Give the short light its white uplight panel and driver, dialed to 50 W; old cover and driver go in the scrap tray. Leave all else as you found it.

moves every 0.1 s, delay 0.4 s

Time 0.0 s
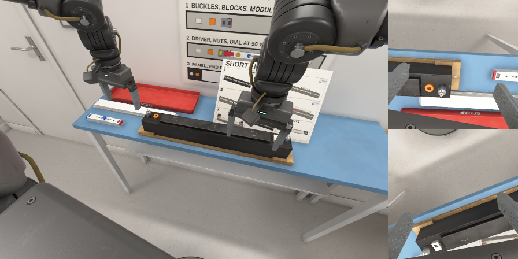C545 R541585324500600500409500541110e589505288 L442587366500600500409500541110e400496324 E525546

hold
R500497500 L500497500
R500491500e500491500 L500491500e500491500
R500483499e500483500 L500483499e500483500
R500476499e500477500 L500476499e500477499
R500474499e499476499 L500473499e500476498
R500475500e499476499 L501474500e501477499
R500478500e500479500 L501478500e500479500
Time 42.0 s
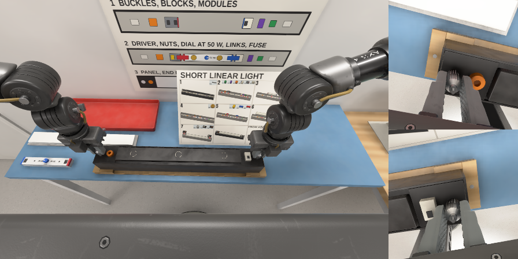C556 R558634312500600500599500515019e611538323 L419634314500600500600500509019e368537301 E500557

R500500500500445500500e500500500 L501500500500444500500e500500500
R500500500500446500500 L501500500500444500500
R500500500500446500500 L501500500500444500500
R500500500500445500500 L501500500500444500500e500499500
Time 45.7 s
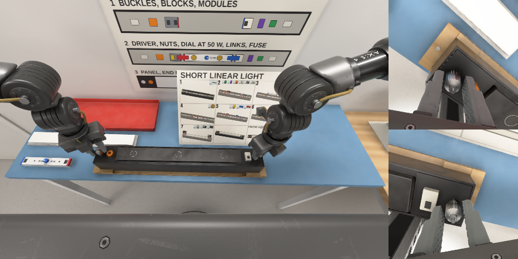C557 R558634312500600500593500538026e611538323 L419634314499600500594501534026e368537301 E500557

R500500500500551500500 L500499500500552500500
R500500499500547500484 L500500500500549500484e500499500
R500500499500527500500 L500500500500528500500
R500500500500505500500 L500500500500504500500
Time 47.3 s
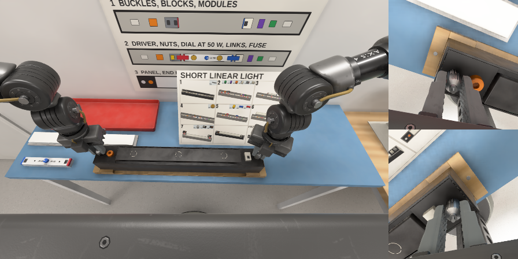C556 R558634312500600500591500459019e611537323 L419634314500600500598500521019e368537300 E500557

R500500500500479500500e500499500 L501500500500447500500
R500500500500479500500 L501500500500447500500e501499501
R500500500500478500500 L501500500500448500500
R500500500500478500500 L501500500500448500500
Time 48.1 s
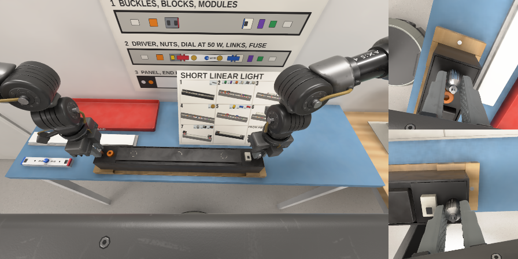C556 R558634312500600500598500522019e611538323 L419634314500600500483500599019e368537300 E500557

R500500500500478501500e500497499 L500500500500447500500
R500500500500480501500 L500500500500451500500
R500499500500488500500 L500499500500469500500
R500497500 L500498500
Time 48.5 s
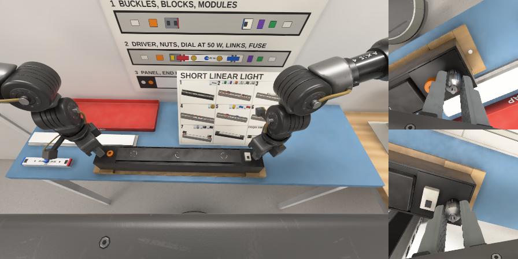C556 R558634312500600500586499551019e611538323 L419634314500600500420500560019e368537300 E500557

L500498500500498499500
R500499500500500500500
hold
L501499500
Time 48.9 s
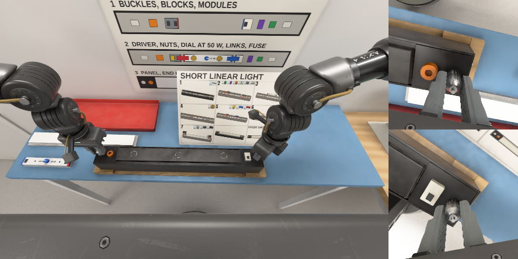C556 R558634312500600500569500572019e611538323 L419634314500600500400500499019e367538300 E500557

hold
R500496500 L500497500
R500490500 L500493500
R504487501500507500500 L497489501500503500500
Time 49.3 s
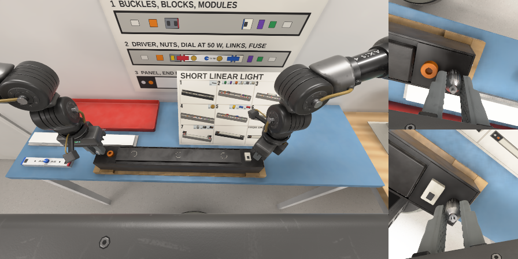C556 R558634312500600500569500573019e611537323 L419634314501600500400501497019e367538300 E500557

R511490502500520500500 L492488503500509500500e497489493
R519494504500532500500 L486490506500517501500
R524498506500540500500 L479494509500525501500
R524502507500544500500 L474501511500531500500
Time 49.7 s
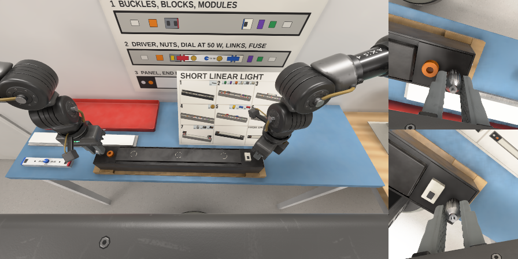C557 R558632312500600500569500573019e611535322 L419633314501600500400501497019e367537299 E500557

R522507506500545500500 L473508512500534500500
R519512505500546499500e515508490 L474514511500535500500
R516517505500545499500e512509493 L478519509501535500500
R514521504500546500500e509514494 L480522509501535500500
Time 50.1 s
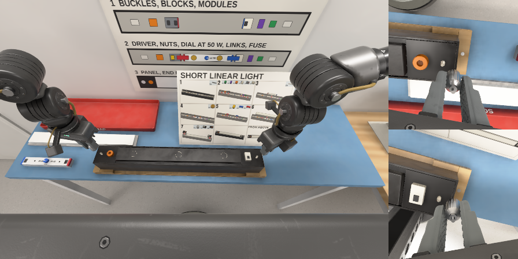C556 R565629314500600500592500538019e619533317 L414628317500600500402500521019e364533295 E500557

R514523503500546500500 L481523508500534500500e495516495
R512523503501546500500 L483523507500534500500
R509523502501546500500 L488525505501533500500
R506524501500545500500 L492525503501531500500
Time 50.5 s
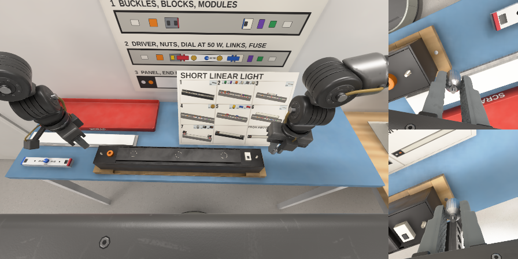C556 R573634316500600500596499474019e627536313 L403634321500600499424501565019e359537290 E500557

R503524501500544500500 L497524502501529500500
R501522501500539500500e498515501 L499520501501524500500e501516503
R501518500500531500500 L500517499500518500500e501514501
R500513499500520500500 L500512499500510500500e501509501
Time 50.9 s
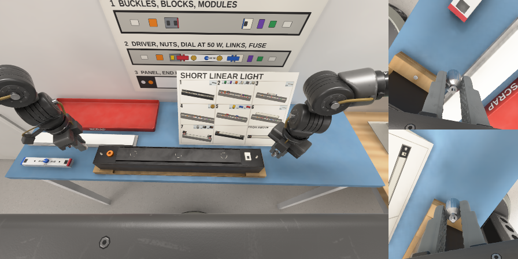C556 R578643317500600500559500419019e630544310 L396644324500600499463501593019e358544288 E500557

R500510499 L500509500
R500507500500503500514 L500506500500501500514
R500504500500501500510 L500503500500500500510
hold
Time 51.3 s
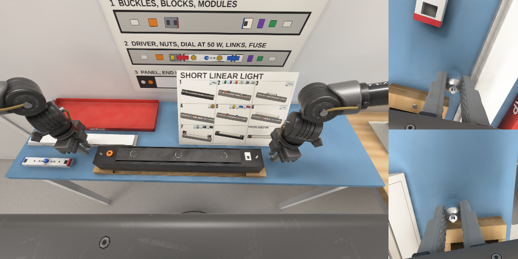C557 R579653318500600499503499400019e630552310 L395654324500600499500501600019e359550290 E500557

hold
hold
hold
hold
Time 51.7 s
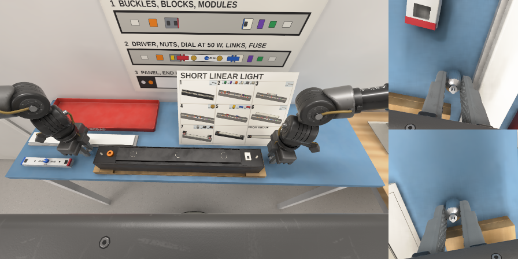C557 R579656318500600500498500400027e629554311 L395656324500600499501501600032e359551290 E500557

hold
R500493500 L500492500
R500484500 L500483500
R500473499 L501470499
R500464499 L500461499
R500456499 L500454499
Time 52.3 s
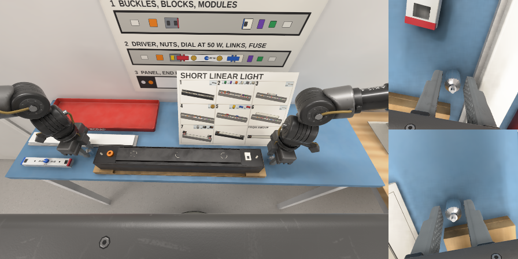C556 R579656318500600500498500400029e629554311 L395656324500600499501501600029e359551290 E500557

R498453499500500500519e504466495 L503451499500500500513
R489456498e494465502 L515457495e502477500
R477464496 L528468491e507480509
R464479494 L540484487e515488521
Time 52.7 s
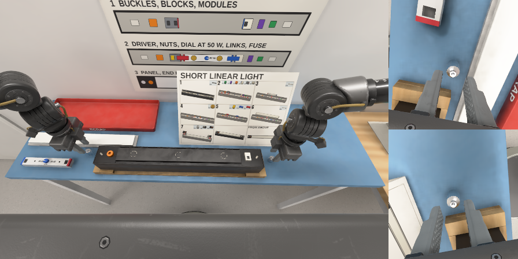C557 R579646318500600500498500400029e631547310 L395645324500600500501500600029e357546287 E500557

R455493492 L547495485e521493529
R452502491 L549502484e528496535
R454506492 L548505484
R466514493 L538513487
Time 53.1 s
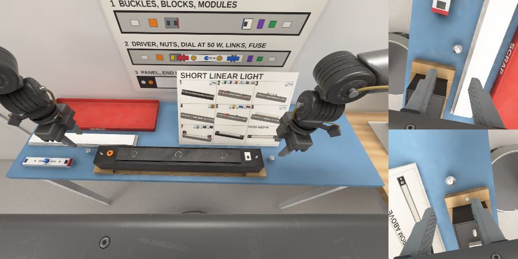C556 R574628317500600500498500400048e629533311 L401627323500600501501499600042e357537287 E500557

R481522495 L524521492
R492522498 L512522496
R498517500 L504518499
R500513500 L500514499500501500500
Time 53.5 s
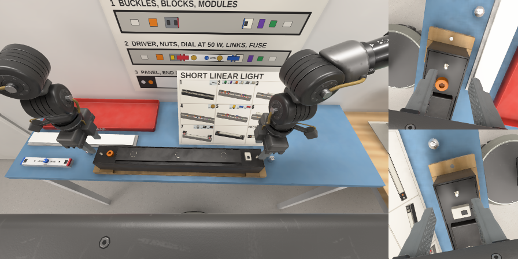C557 R555627313501600500498500400048e608531323 L421626316500600500501500600042e368535300 E500557

R500510499 L500511499
R500506500 L500506500
L500502500
hold
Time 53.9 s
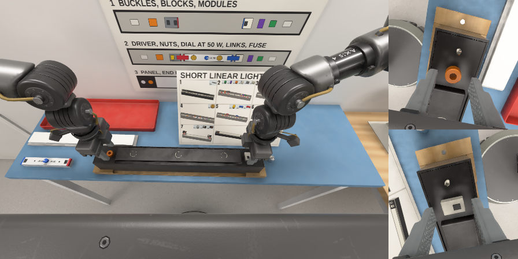C557 R550635312500600500498500400048e602539327 L428635314500600500501500600042e373541306 E500557

R500500499500500500473 L500500499500500500470
hold
hold
R500499500
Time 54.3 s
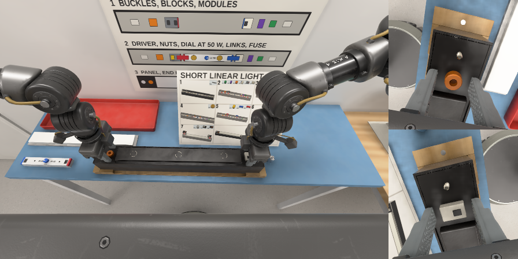C556 R550638312500600500498500400048e602542327 L428638314500600500502500600042e374543307 E500557

hold
hold
R500500500
R500500500500500500490
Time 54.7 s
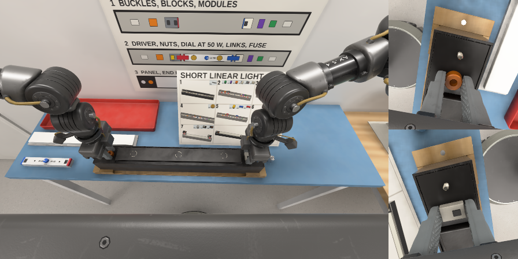C556 R550638312500600500498500400029e602542327 L428638314500600500502500600020e374543307 E500557

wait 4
R500495500 L500496500
R500489500 L500491500
R501484500 L500487500
R506484500 L498486500
R520488502e523487489 L489488498
R535494505e540493480 L478491496
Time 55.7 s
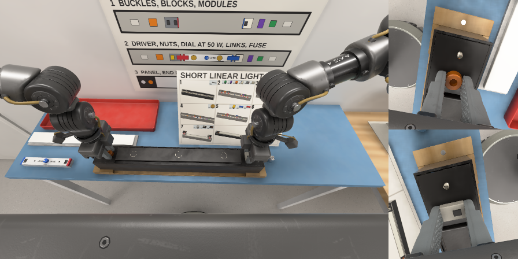C557 R550637312500600500498500400029e602541327 L428637314500600500502500600020e374543307 E500557

R546499507e551498472 L466495495e470496468
R550502507e553502467 L458499494e467500461
R545509506e544508470 L457504494e470504460
R538519505e534515475 L459511494
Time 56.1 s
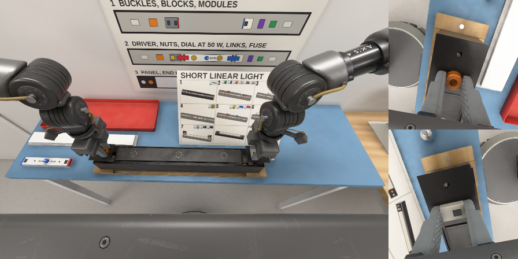C557 R555631313500600500498500400029e606536325 L425632313500600500502500600020e372539305 E500557

R531524505e525518480 L469519496
R529526505e522518481 L479527498
R531522505e522514479 L487530499
R532518505e520510478 L491529499e498508498
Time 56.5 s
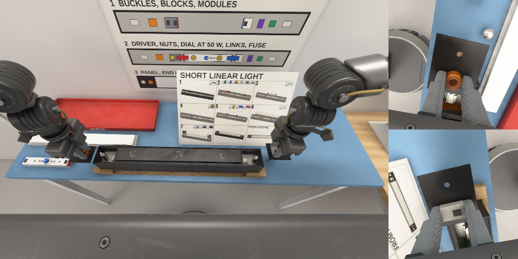C556 R574634316500600500498500400029e627537313 L408632311500600500502500600020e359539290 E500557

R526520503e516511484 L494529498e499513500
R517524501e509515490 L497527499
R509526501e502516497 L498525500
R503524501e499514501 L499521500
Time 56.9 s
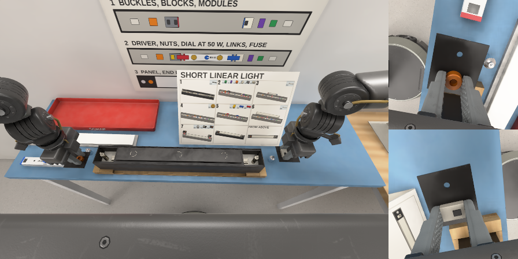C557 R588643318500600499498499400029e637544304 L399643310500600499502501600020e354545282 E500557

R500518501 L500514500
R500512500500500500515 L500509500501500500514
R499506499501500500510 L500505500501500500510
hold
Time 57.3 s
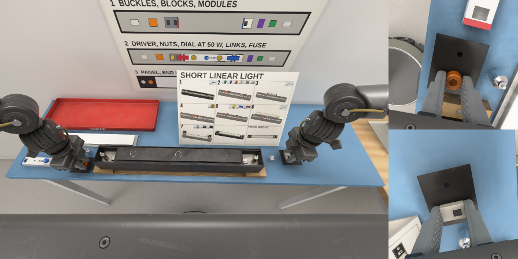C556 R594654319500600499498499400029e641550299 L398654310500600500502500600020e355551283 E500557

R500500500
hold
hold
hold
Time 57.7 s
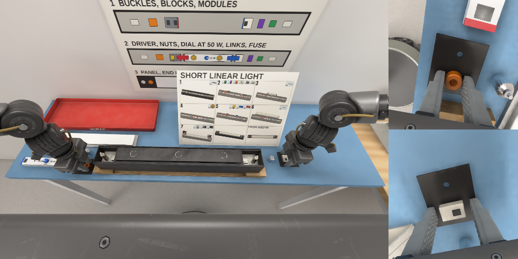C556 R594658319500600500498500400044e640553300 L398658310500600500502500600030e355553284 E500557

hold
R500498500 L500491499
R500497500 L500482500
R500495500 L501470500
R500495499 L501461500
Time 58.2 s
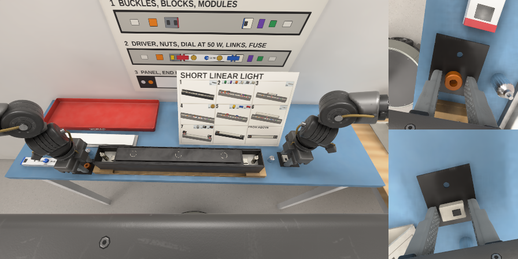C557 R594658319500600500498500400039e640553300 L398658310500600500502500600030e355553284 E500557

R500494499 L500452500
R500493499 L502449500499500500540
R500492500 L513454500499500500540e503476504
R500492500 L526462501499500500537e512477519
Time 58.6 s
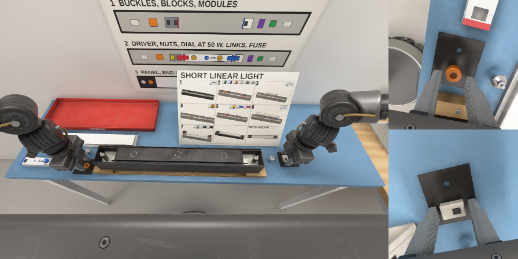C557 R594657319501600500498500400039e640553300 L398651310500600501502499600030e354550282 E500557

R500492501 L540478502e524476537
R500492501 L550492502e535478549
R501492501 L554499502e542485553
R501492500 L555500501e546491551
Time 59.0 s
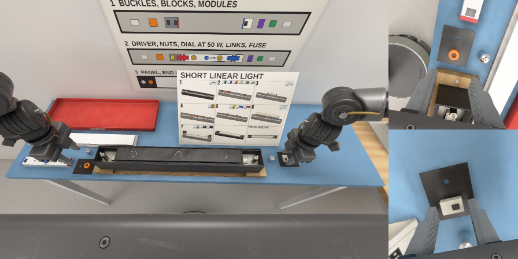C556 R594654319500600501498501400039e641551300 L400631310500600501502499600049e353541279 E500557

R500492499 L555500501e550494548
R499492499 L554500501e554495544
R500492500 L554500501
R500492500 L554500501
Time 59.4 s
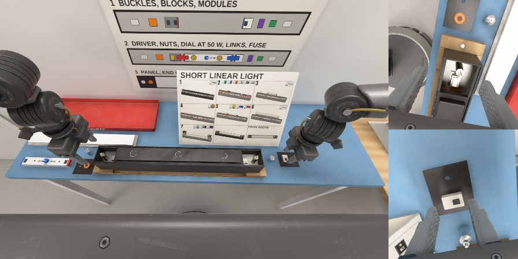C557 R594651319500600500498500400039e641549299 L419625310499600500502500600071e366532297 E500557

R500492500 L554500501
R500491500 L554499501
R500491500 L554500501e559498519
R500492500 L554500502e559497514
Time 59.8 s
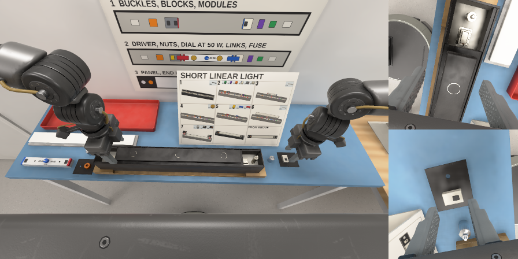C556 R594648319500600500498500400039e642547299 L442626311500600500502500600071e388530317 E500557

R500492499 L554501502
R500492500 L551503501
R499492500 L540512500
R499493500499500500500 L527521501
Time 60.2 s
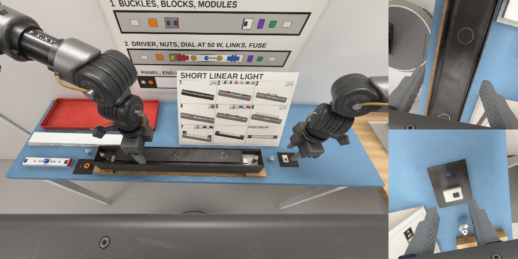C556 R594644319500600501498501400039e642545298 L465626312500600500502500600071e413530327 E500557

R499494499 L513523501
R499495500 L504519500
R499496500 L500515500
R500497500 L499511500
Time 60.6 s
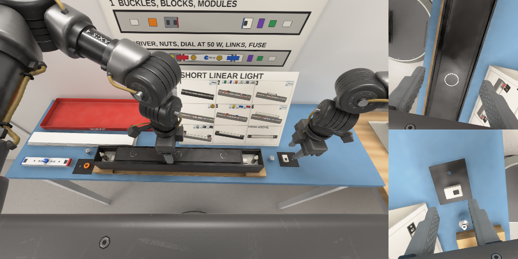C556 R594640319500600501498501400039e642543297 L485627313500600500502500600071e434531331 E500557

L499506500
hold
L500500500
L500500500500500500469
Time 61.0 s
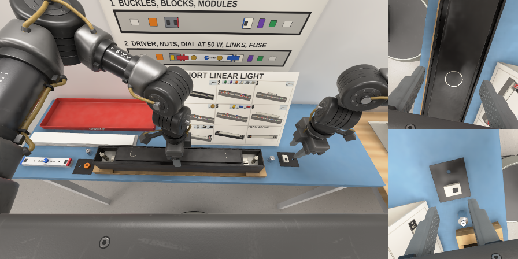C557 R594638319500600500498500400039e643542297 L489636313500600499502501600071e439539332 E500557

hold
hold
hold
hold
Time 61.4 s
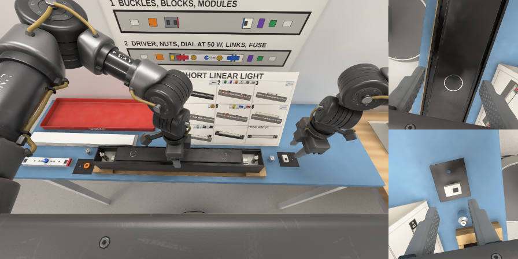C557 R594638319500600500498500400039e643541297 L489638313500600500502500600071e438541332 E500557

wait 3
L500495500
L500489500
L500482500
L498481499
L492478502e491478497
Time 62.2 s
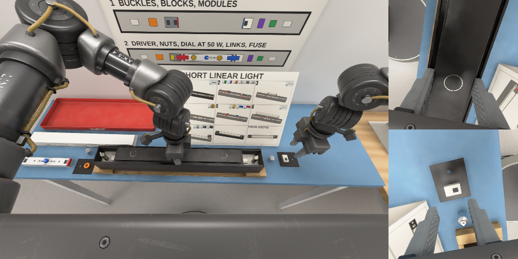C556 R594638319500600500498500400039e643541297 L489638313500600500502500600049e438541332 E500557

L482476506
L468483512
L455493515
L449499517
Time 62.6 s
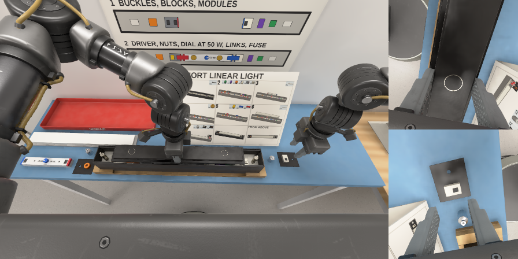C556 R594638319500600500498500400039e643541297 L489632313500600500502500600049e438536332 E500557

L448500518
L450500518e449496484
L450499518
L452499519
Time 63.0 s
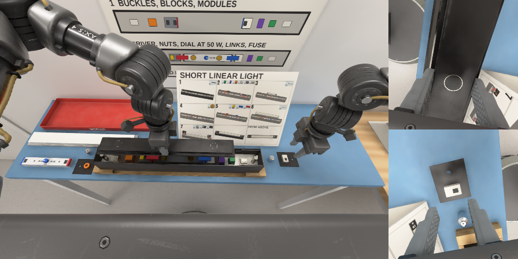C556 R594638319500600500498500400039e642541297 L476625317500600500502500600049e423530330 E500557

L451500521
L451501523
L453501526
L454501528e474500482
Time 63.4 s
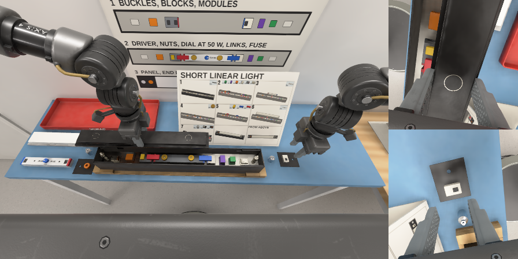C557 R594638319500600500498500400039e643541297 L455625325500600499502501600049e401529323 E500557

L456502528e480499485
L457502529
L457502529
L455502530
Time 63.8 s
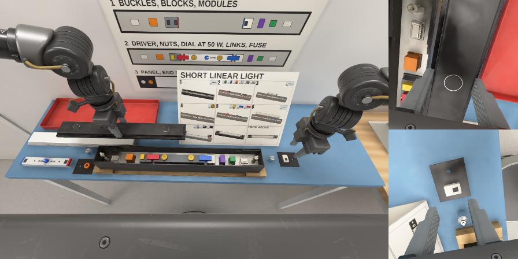C557 R594638319500600500498500400039e643541297 L435626334500600499502501600049e384530314 E500557

L456504530
L461512529
L467522527
L479530522
